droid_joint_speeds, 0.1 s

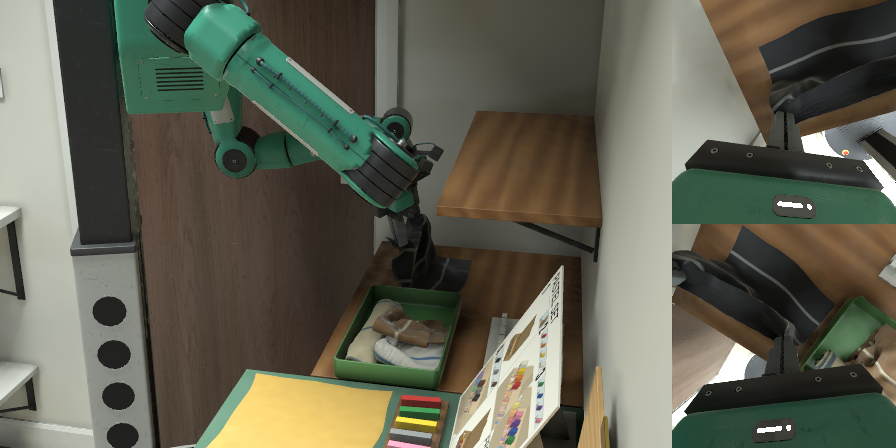R joints 50 20 -92 98 36 -73 64, 482 10 920, 24 10 -96, 37 -93 -1, 2. L joints 9 5 -15 97 6 -93 -37, 547 176 918, 20 -3 -98, -79 -60 -14, 3. Torso joints 882. Base. Camera 113 -1744 1629, 12 93 -35, 99 -13 -1

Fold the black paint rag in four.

[0.05, -0.03, -0.05, -0.06, 0.03, -0.04, -0.10, 0.97, 0.04, 0.03, -0.12, -0.07, -0.08, 0.10, -0.08, 0.97, 0.000, 0.000, 0.000, 0.00]
